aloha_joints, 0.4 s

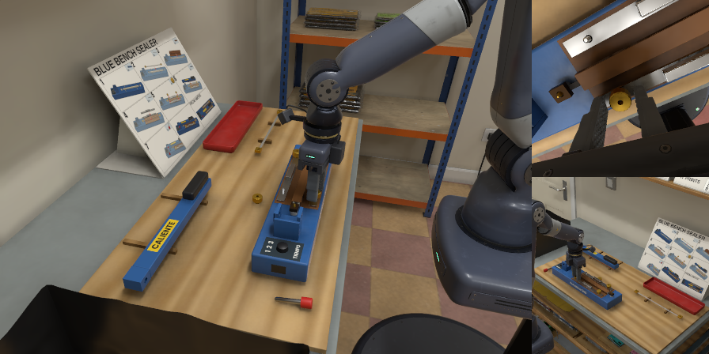R joints -13 25 99 0 56 -158, 440 86 949, 0 0 -100, -17 -99 0, 31. Torso joints 488. Base. Camera 381 759 1408, 20 -82 -54, -97 -25 2
[-0.222, 0.440, 1.723, 0.000, 0.983, -2.749, 0.29, 0.488, 0.000, 0.000, 0.000]

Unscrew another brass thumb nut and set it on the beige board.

[-0.221, 0.432, 1.719, 0.004, 0.994, -1.805, 0.29, 0.488, 0.000, 0.000, 0.000]
